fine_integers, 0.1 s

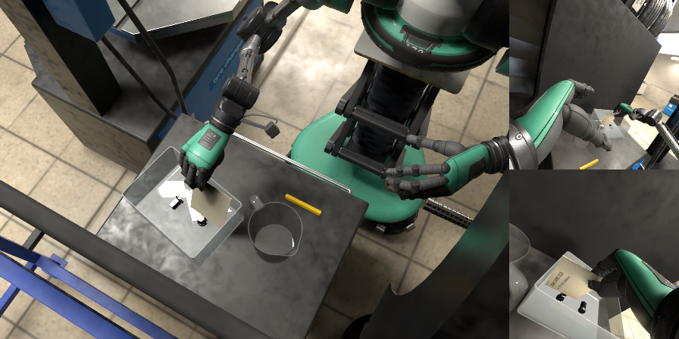R 586 -286 912, 41 -5 -91, 90 -10 41, 0, tips 14 44 124, 20 53 125, 4 54 125, -11 45 120, -27 51 109. L 418 67 1097, 8 -92 -39, -93 7 -36, 96, tips 15 12 123, 21 -106 124, 4 -106 125, -13 -107 122, -28 -104 102. Camera 830 8 1826, -33 -21 -92, -48 88 -3
58574,-28632,91222,20857,18557,3970,0,1393,4390,12404,2032,5326,12538,380,5412,12529,-1142,4542,11977,-2731,5060,10946,41801,6702,109685,13117,-18029,12713,9600,1503,1195,12310,2112,-10563,12425,398,-10616,12531,-1257,-10692,12153,-2813,-10438,10222

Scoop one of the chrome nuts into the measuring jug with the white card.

58749,-27507,92157,23483,15330,2964,0,1493,7790,10504,1832,2926,11238,515,4301,11922,-1139,4421,11866,-2718,5136,10944,41816,6741,109672,13111,-18023,12716,9600,1503,1195,12310,2112,-10562,12425,398,-10616,12531,-1257,-10693,12153,-2813,-10437,10222
